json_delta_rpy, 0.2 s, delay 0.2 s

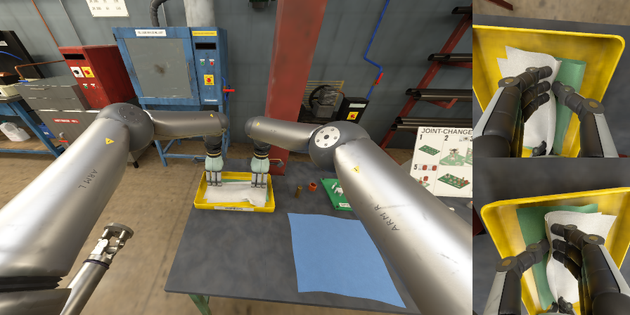R 653 -40 24, -12 1 -99, -99 -3 12, 0, tips 0 -10 143, 23 9 147, 0 8 144, -23 8 147. L 645 154 24, -12 0 -99, 99 2 -12, 0, tips 0 9 144, 23 -8 147, 0 -8 145, -23 -8 147. Base. Head 6 37. Camera 144 10 560, 79 8 -61, 10 -100 0

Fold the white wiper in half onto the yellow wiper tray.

{}
